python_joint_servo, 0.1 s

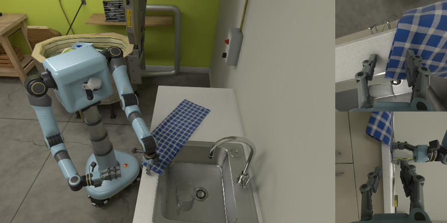R joints 14 9 74 96 -70 -2, 531 -100 925, 38 92 -7, 4 6 100, 40. L joints 61 -18 29 -10 -92 43, 624 55 922, -2 3 -100, -46 89 3, 60. Torso joints 512. Camera 1243 -339 2031, -56 47 -68, 65 76 -1
right.servo_j([0.238, 0.153, 1.288, 1.670, -1.217, -0.027])
right.gripper.move(0.040)
left.servo_j([1.072, -0.306, 0.503, -0.169, -1.607, 0.746])
left.gripper.move(0.060)
torso.move(0.512)

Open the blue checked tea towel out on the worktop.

right.servo_j([0.239, 0.152, 1.286, 1.671, -1.217, -0.028])
left.servo_j([1.078, -0.305, 0.482, -0.166, -1.590, 0.749])
